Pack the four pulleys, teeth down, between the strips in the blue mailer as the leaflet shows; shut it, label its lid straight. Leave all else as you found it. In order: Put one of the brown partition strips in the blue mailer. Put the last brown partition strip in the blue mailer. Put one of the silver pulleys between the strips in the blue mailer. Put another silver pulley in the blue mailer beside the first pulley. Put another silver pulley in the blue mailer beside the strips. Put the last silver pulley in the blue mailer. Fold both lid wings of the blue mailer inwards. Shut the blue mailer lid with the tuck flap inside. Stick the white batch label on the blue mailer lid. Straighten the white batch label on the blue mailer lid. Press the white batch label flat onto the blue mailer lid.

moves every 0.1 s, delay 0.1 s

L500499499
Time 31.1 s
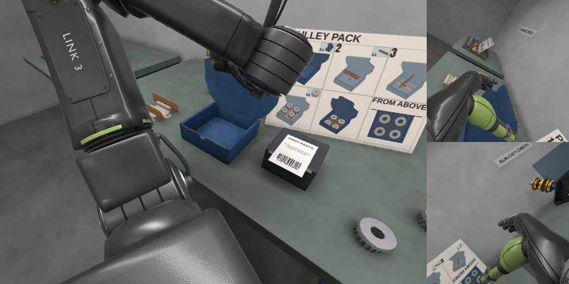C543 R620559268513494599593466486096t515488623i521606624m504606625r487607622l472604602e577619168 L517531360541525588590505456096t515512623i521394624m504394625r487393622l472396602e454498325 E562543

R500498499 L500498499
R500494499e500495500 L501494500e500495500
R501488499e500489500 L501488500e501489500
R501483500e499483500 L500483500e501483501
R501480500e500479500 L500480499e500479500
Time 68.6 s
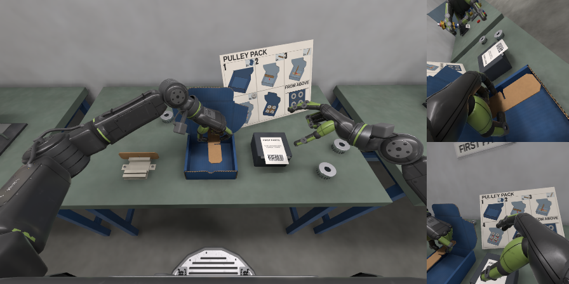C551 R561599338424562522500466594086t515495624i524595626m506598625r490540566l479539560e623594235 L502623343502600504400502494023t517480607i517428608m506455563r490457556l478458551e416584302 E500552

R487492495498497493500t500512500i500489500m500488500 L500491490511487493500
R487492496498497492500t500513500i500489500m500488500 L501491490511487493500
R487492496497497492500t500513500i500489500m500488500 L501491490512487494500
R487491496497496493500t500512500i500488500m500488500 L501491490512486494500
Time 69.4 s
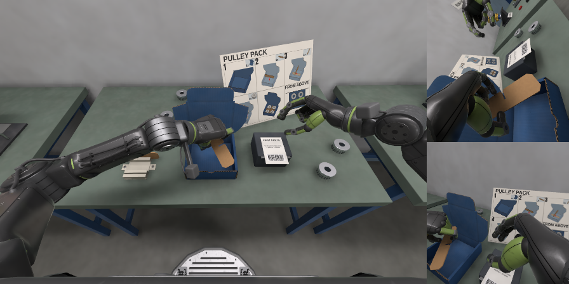C551 R551594335438578510484475595032t515523624i524569626m506569625r490540566l479539560e626586246 L504616337513591540412529461023t517480607i517428608m506455563r490457556l478458551e405594291 E500552

R487491496498497492500t500503500 L502492491512486494500
R487491496497496493500t500505499i499496499m500495499 L502492491512486494500
R487492496497496493500t500502500i500500499m500499500 L502492491512487494500
R486492496498497493500i500501500 L502491490512487494500
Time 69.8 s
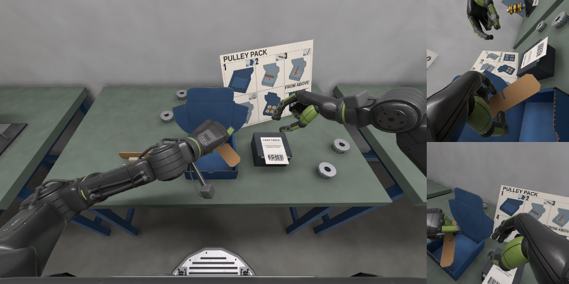C551 R546591334446584503476481595022t515528624i523565625m506565625r490540566l479539560e624585255 L505612333511582557425545451023t517480607i517428608m506455563r490457556l478458551e409606284 E500552

R486492495498497493500 L502492490512486494500
R487492495498497493500 L502492491512486494500
R487491496498496493500 L503491491513486494500
R486492496497496492500 L503491490513486494500
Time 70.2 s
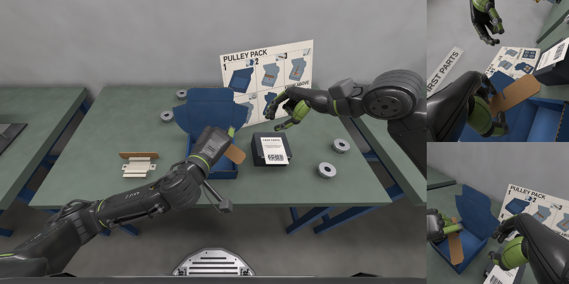C551 R541588332456590498470487594024t515527624i524567626m506566625r490540566l479539560e621585264 L506608330505570572441560446023t517480607i517428608m506455563r490457556l478458551e417617275 E500552

R486492496497497492500 L502492491512486494500
R486492496498497493500 L502492492512486494500e523514485
R486492496498496493500 L503492491512487494500e523511489
R486492496498496493500 L503492491512487494500e522507495
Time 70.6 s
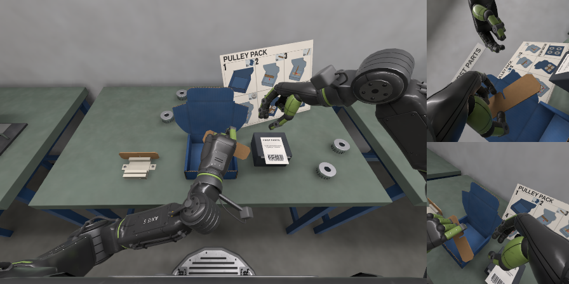C551 R536585331466594493464494593024t515527624i524566626m506566625r490540566l479539560e616583275 L507604327495556583459574447023t517480607i517428608m506455563r490457556l478458551e428625267 E500552

R486491496497497493500 L503491491512486494500e523506496
R486491496497497493500 L503491491513486493500e525505495
R486492495498496492500 L503492492512486493500
R487492495498496492500 L503492492512486494500
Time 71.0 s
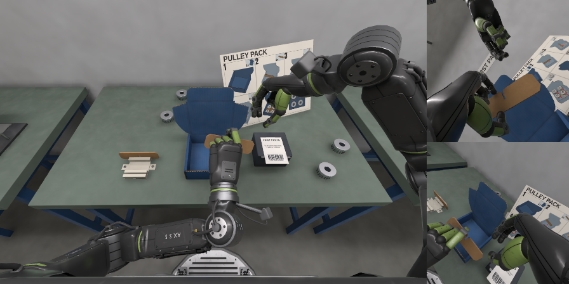C551 R530582329477596487459502591024t515527624i524566626m506566625r490540566l479539560e609579285 L508600324483542589478587455023t517480607i517428608m506455563r490457556l478458551e438628264 E500552

R486492496498497493500 L503491492512486494500
R486492496498497493500 L504491492512486494500
R486492496498497493500 L504491492512487494500e525496507
R486492496498497493500e485484515 L503492492511487494500e523492515
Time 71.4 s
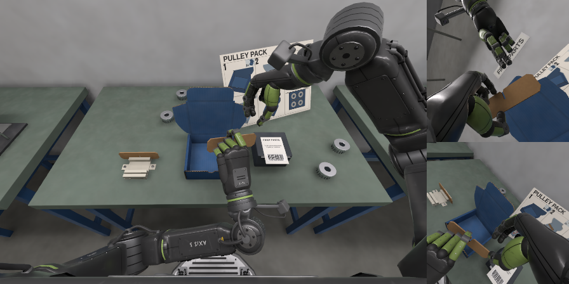C551 R525579328489598483455510589024t515527624i524566626m506566625r490540566l479539560e602574294 L510597321467528590494595468023t517480607i517428608m506455563r490457556l478458551e449629262 E500552

R487493496498497493500e488482513 L502492493511487493500e524491512
R490494496498497495500e492484509 L502493495509489494500e521493507
R493495497499498497500e496488505 L502494496506492497500e515494507
R496497497500499498500e498493503 L501497497503496499500e508496506
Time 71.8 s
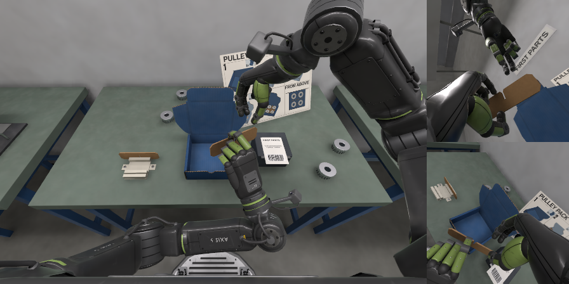C551 R521577326498598480452517586024t515527624i524566626m506566625r490540566l479539560e597567299 L511593318454519587507598483023t517480607i517428608m506455563r490457556l478458551e459626267 E500552

L499498498
hold
hold
hold
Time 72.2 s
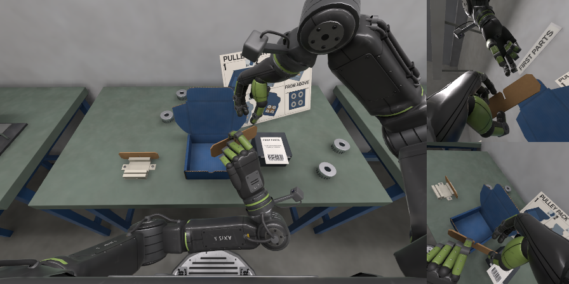C551 R521576326499598480452517586024t515527624i524566626m506566625r490540566l479539560e596565300 L511593318452517586508598485023t517480607i517428608m506455563r490457556l478458551e461625268 E500552

hold
R498499499
hold
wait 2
R499510498500499501500
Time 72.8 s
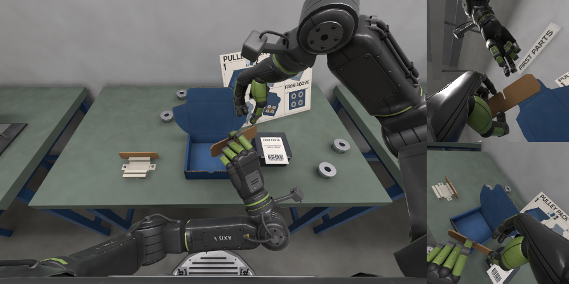C551 R521576326499598480452517586024t515527624i524566626m506566625r490540566l479539560e596565300 L511593318452517586508598484023t517480607i517428608m506455563r490457556l478458551e460625268 E500552

R500520497500498501500
R500521497500498501500
R500517497
R500515497
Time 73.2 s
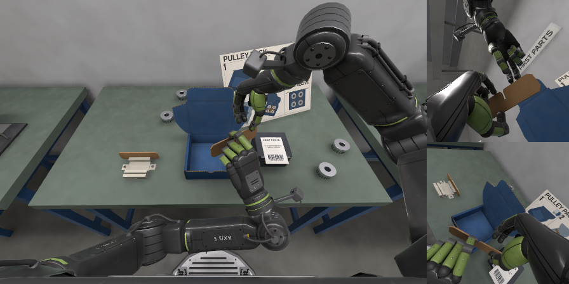C551 R521583325498598480450517585024t515527624i524566626m506566625r490540566l479539560e598570298 L511593318452517586508598484023t517480607i517428608m506455563r490457556l478458551e460625268 E500552

R500513497
R499508498
hold
hold
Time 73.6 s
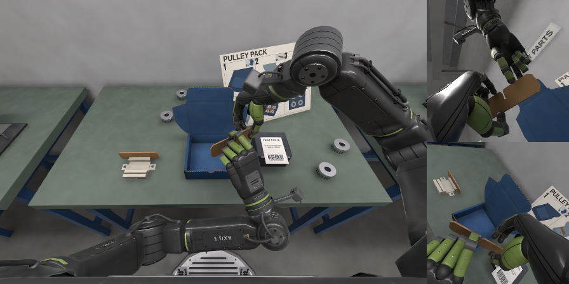C551 R521589325498598480450516585024t515527624i524566626m506566625r490540566l479539560e599573296 L511593318452517586508598484023t517480607i517428608m506455563r490457556l478458551e460625268 E500552

hold
Rt500505500i500494500m500495500
hold
Rt500505500i500494500m500495500
Rt500505500i500494500m500495500
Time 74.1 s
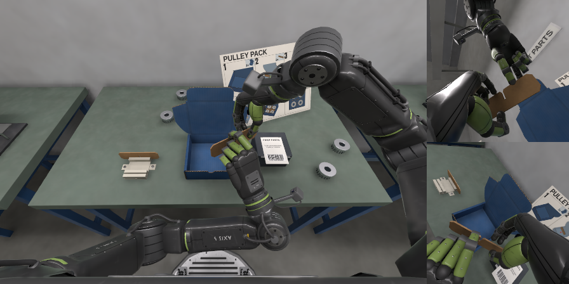C551 R521589325498598480450516585016t515531624i524561626m506562625r490540566l479539560e599573296 L511593318452517586508598484023t517480607i517428608m506455563r490457556l478458551e460625268 E500552

Rt500504500i500494500m500495500
Rt500504500i500494500m500495500
Rt500505500i500493500m500494500
Rt500505500m500495500
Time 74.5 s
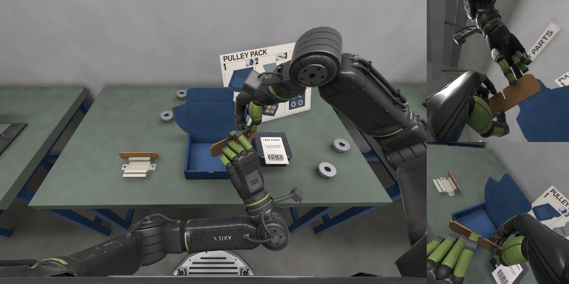C551 R521589325498598480450516585005t515536624i524555626m506556626r490540566l479539560e599573296 L511593318452517586508598484023t517480607i517428608m506455563r490457556l478458551e460625268 E500552

Rt500505500m500495500
Rt500505498i499495498m500498498
Rt501514494i497491496m500495496r500500498l500500498
Rt502522490i496488494m499492494r500500497l501500497
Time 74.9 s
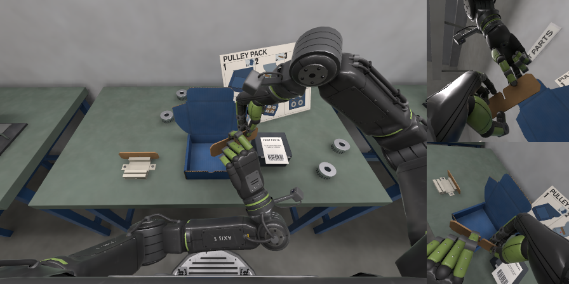C551 R521589325498598480450516585000t515538625i524552626m506553625r490540566l479539560e599573296 L511593318452517586508598484023t516480607i517428608m506455563r490457556l478458551e460625268 E500552

Rt502523490i496487494m499491495
Rt503521491i497487495r500500497l501501497
Rt503521491r500500497
Rl500500498
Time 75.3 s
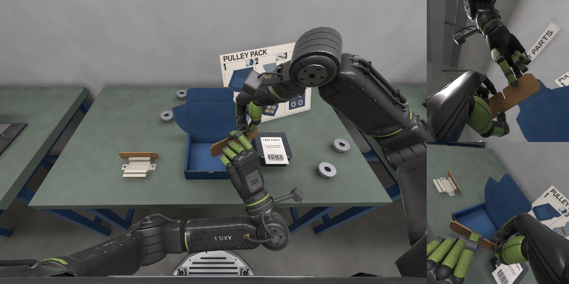C551 R521589325498598480450516585000t515539624i524552626m505552624r490540562l479540556e599573296 L511593318452517586508598484023t517480607i517428608m506455563r490457556l478458551e460625268 E500552

Rr500500497l500500498
Lt500497499i501503499
Rm500492496r500501497l500501498 Lt499500500i500501500
Lt500502500i500498500
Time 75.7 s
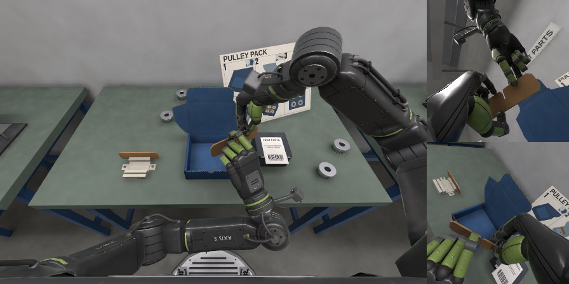C551 R521589325498598480450516585000t515539624i524552626m505552624r490540559l479540554e599573296 L511593318452517586508598484023t517480607i517428608m506455563r490457556l478458551e460625268 E500552

Lt498504500i499495500
Rr500501499l500501498 Lt498509505i498488506m500501503r500501502l500501501
Lt499509508i499490507m500500506r500500504l501503503
Lt499505505i499494506m500500506r500501504l500501504
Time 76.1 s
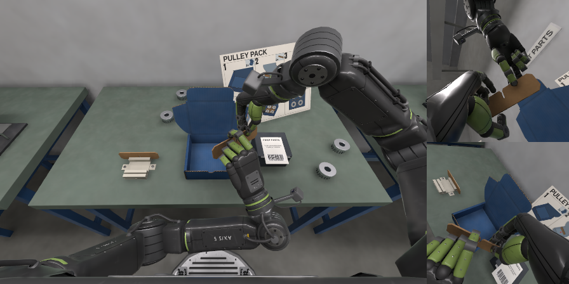C551 R521589325498598480450516585000t515539624i524551626m506552625r490541557l478541552e599573296 L511593318452517586508598484033t515486610i515420612m506456564r490458557l478459551e460625268 E500552

Rr500501499 Lt500502503i500499502m500500506r500502506l500501503
Lm500501505r500502505l501501506
Lm500501504r500500503
Lm500500503r500500502
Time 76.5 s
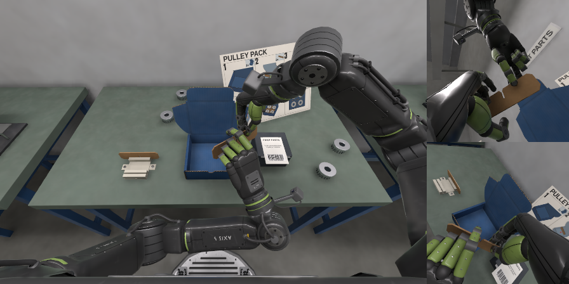C551 R521589325498598480450516585000t515539624i524551626m506552625r490542556l478542551e599573296 L511593318452517586508598484038t515490614i515417615m506456572r490459564l479461557e460625268 E500552

Lr500500502
Lt500500499m500500501
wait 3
L499498493
L499497483e501501497
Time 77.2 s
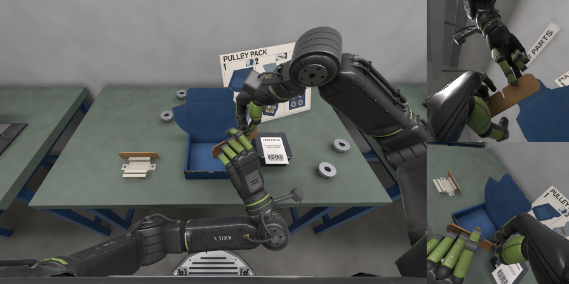C551 R521589325498598480450516585000t515539624i524551626m506552625r490542556l478542551e599573296 L511593318452517586508598484038t515490614i515417615m506456574r490459566l479461559e460625268 E500552

L497496475
L492496473e496507485
L481497473e486513474
L467498474e473514473
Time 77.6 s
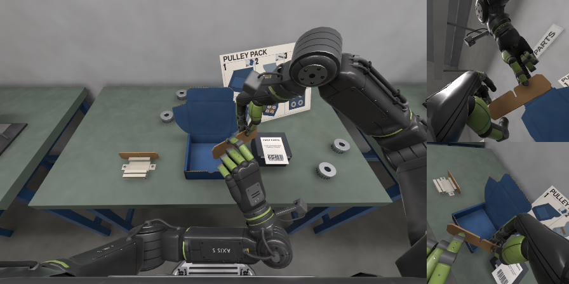C551 R521589325498598480450516585000t515539624i524551626m506552625r490542556l478542551e599573296 L509592309452518586508598484038t515490614i515417615m506456574r490459566l479461559e459627265 E500552

L461499477e467513472
L467499481e472510471
L478499487e482506478
L491499494e492502490
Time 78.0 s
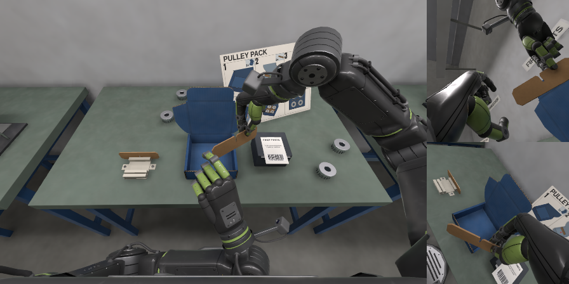C551 R521589325498598480450516585000t515539624i524551626m506552625r490542556l478542551e600573296 L495591300453518586508598484038t515490614i515417615m506457574r490459566l479461559e448632252 E500552

hold
hold
hold
R497502500501502500500 L489501508497501499500e492502490
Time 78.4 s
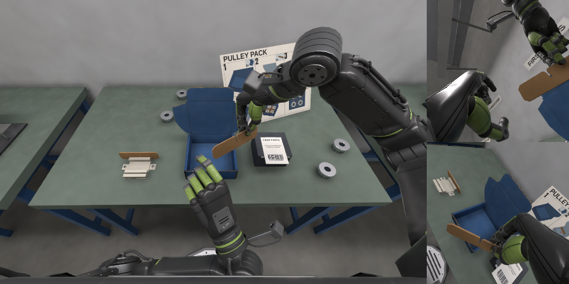C551 R521589325498598480450516585000t515539624i524551626m506552625r490542556l478542551e600573296 L493591299452518586508598484038t515490614i515417615m506457574r490459566l479461559e445632250 E500552

R496505501501503500500 L477503519493502498500e482502487
R494508503501504500500 L467505528489503497500
R493510505502505500500 L462505534487504496500
R493512506502506500500 L460505537486505496500
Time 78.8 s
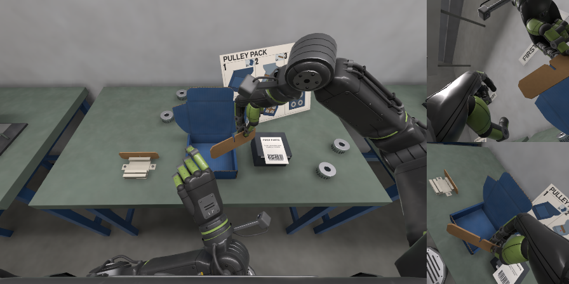C551 R520591326497598481453515587000t515539624i524551626m506552625r490542556l478542551e599575296 L485593307455527585510596475038t515490614i515417615m506457574r490459566l479461559e439633247 E500552

R493513506502507501500 L459506537486505496500
R493513506502507501500t504522491i496487494m500492496r499501500 L459506537486504496500e463489513
R493513505503507500500 L459505537486504496500e463486515
R493513506503507500500 L459506537486504496500e463484514
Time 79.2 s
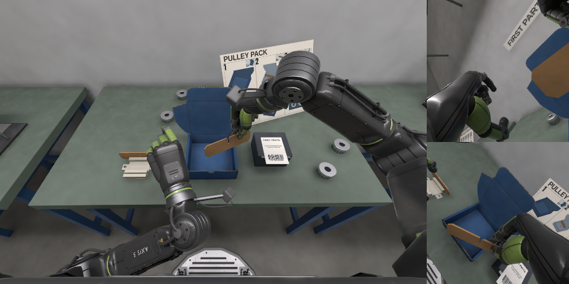C551 R517597329495599484462512592000t515539624i525551626m506553625r490542556l478542551e597578296 L469597323463547580513588454038t515490614i515417615m506457574r490459566l479461559e424629251 E500552

R493513506502507500500 L460507535486504496500e464482512
R493513506502507500500 L466507527485504496500
R493513506502507500500 L472508518484505495500
R494513505503507501500 L481507509484505495500
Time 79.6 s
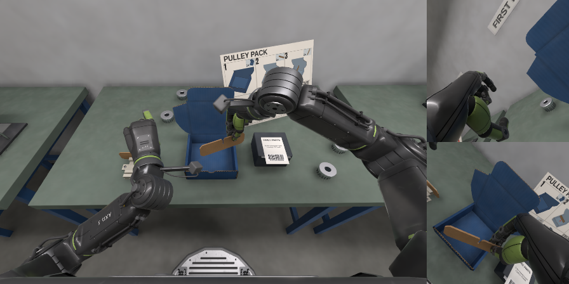C551 R515603332493599488472509595000t515539624i525550625m508553625r489543556l478542551e595581297 L453601337470565570514575436038t515490614i515417615m506457574r490459566l479461559e409622256 E500552

R494513505503507501500 L487505504484505495500
R494513506502507500500 L490505502483505495500
R494514507502507500500 L490506501482505495500e487486511
R493514506503506501500 L491507500482506495500
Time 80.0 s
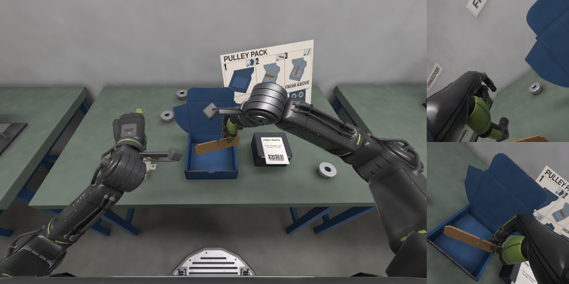C551 R512609335491599492482506598000t515539624i525550625m508553625r489543556l478542551e591585297 L447605340481582553513556418038t515490614i515417615m506457574r490459566l479461559e403617259 E500552

R494513506503506501500 L491507500483506495500
R494513505502507500500 L491507499483505495500e486485509
R494512505502507500500 L491507499482505495500e486484510
R495511505502506500500 L490508500482505495500
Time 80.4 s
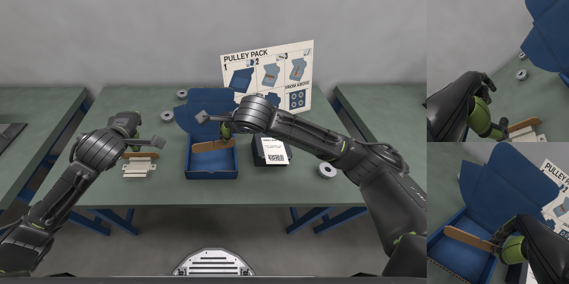C551 R509615338490599497492503600000t515539624i525550625m508553625r489543556l478542551e588589297 L443610340490595531508532406038t515490614i515417615m506457574r490459566l479461559e397611262 E500552

R497508504502504500500 L491509500483506495500
R498505502501503500500t505522491 L493507499485505495500
R499504501501502501500 L494505499488504496500
L497502499493502498500
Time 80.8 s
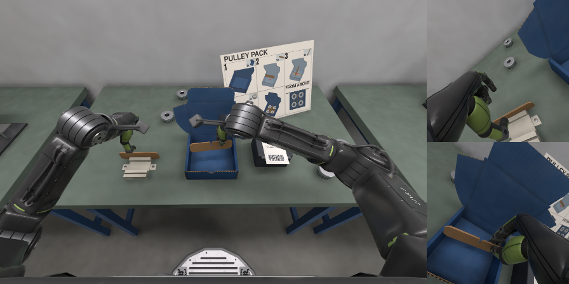C551 R507619341490599499499501600000t515539624i525550625m508553625r489543556l478542551e585591297 L439614339498600506502506400038t515490614i515417615m506457574r490459566l479461559e394607265 E500552

R501500499500501500500
hold
hold
hold
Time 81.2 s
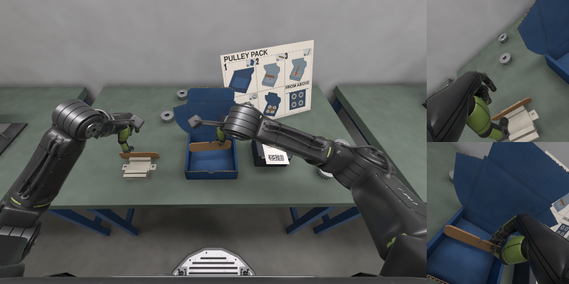C551 R506620341490599500500500600000t516539624i525551625m508553625r489543556l478542551e585592297 L438615339500600500500500400038t515490614i515417615m506457574r490459566l479461559e394606266 E500552

hold
L502500499
R502499499
L502499499
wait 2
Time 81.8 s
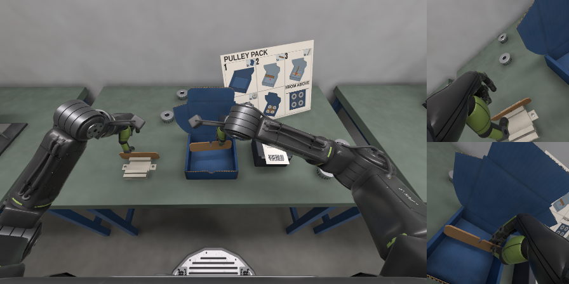C551 R507620341490599500500500600000t516539624i525551625m508553625r489543556l478542551e585592297 L439615339500600500500500400038t515490614i515417615m506457574r490459566l479461559e394606266 E500552

hold
R501502498503505499500
R501506497506509497500t505522490i495488495m498491495
R501512496505508498500
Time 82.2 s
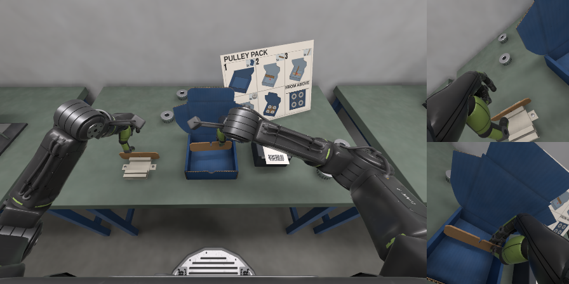C551 R507621341491600503505497600000t516539624i525551625m508553625r489543556l478542551e584592297 L439615339500600500500500400038t515490614i515417615m506457574r490459566l479461559e394606267 E500552

R501516497503505499500e498507497
R501520499e500506496
R501522500e501508495
R501521499e501508494
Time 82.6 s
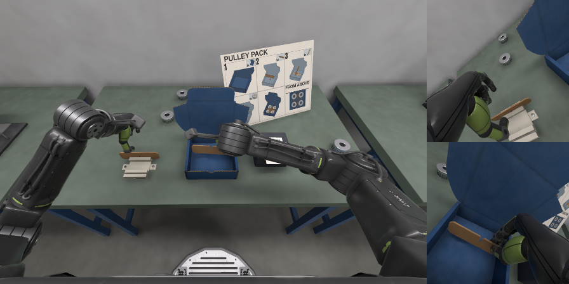C551 R507629340493599507511493599000t516540624i523552626m507553625r489543556l478542551e583596295 L439615339500600500500500400038t515490614i515417615m506457574r490459566l479461559e394606267 E500552

R502518499
R501513499501500500500
R501508499
R501505499
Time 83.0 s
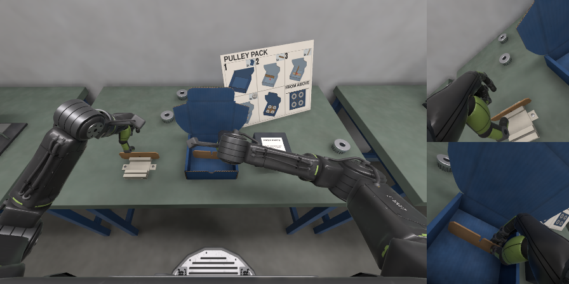C551 R507636340493599508511493599000t516540624i523552626m507553625r489543556l478542551e583599293 L439615339500600500500500400038t515490614i515417615m506457574r490459566l479461559e394606267 E500552

R501504499
R501502499
hold
hold
Rt502511496i499493497m499496498
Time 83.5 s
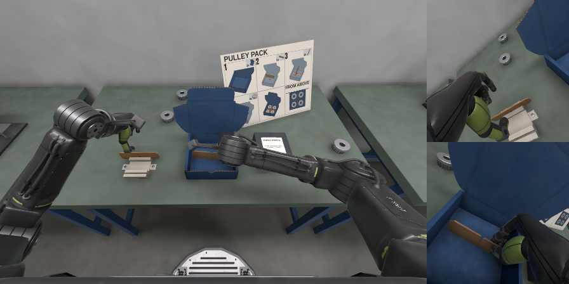C551 R507638340493599508511493599000t516540624i523552626m507553625r489543556l478542551e583600292 L439615339500600500500500400038t515490614i515417615m506457574r490459566l479461559e394606267 E500552

Rt499500500i500499500m500499500
Rt500498500i500502500m500502500
Rt500496500i500504500m500504500
Rt500493500i499510499m500508500r500499502l500499501
Rt500492500i500508498r500498504l501497503
